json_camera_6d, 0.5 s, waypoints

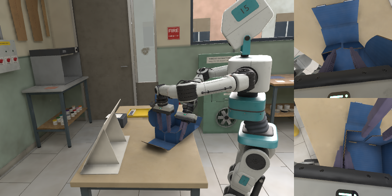R 206 254 1309, -30 93 -20, -78 -12 61, 3. L 112 192 1307, 11 93 35, -78 -13 61, 50. Base. Camera 1427, -5 -96 -27
{"right": {"position": [0.206, 0.254, 1.309], "rotation": [-0.546, -0.342, -0.765, -0.781, -0.122, 0.612], "gripper": 0.003}, "left": {"position": [0.112, 0.192, 1.307], "rotation": [-0.617, 0.340, -0.710, -0.779, -0.133, 0.613], "gripper": 0.050}, "base": [0.000, 0.000, 0.000]}

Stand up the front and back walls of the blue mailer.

{"right": {"position": [0.215, 0.203, 1.315], "rotation": [-0.551, -0.337, -0.764, -0.776, -0.130, 0.617], "gripper": 0.040}, "left": {"position": [0.110, 0.196, 1.308], "rotation": [-0.617, 0.340, -0.710, -0.779, -0.131, 0.614], "gripper": 0.050}, "base": [0.000, 0.000, 0.000]}
